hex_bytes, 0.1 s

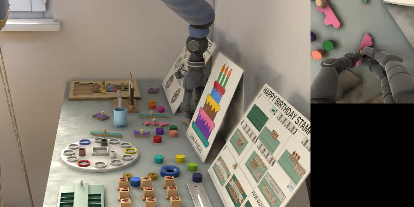R 149 613 1736, 0 100 -1, 66 1 75, 1, tips 0 -13 176, 15 12 179, -15 8 177. Camera 648, 1 31 95, 100 -2 0

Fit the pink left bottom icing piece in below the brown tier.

82380876E7FE8007D5FFF800800800800800800800800800
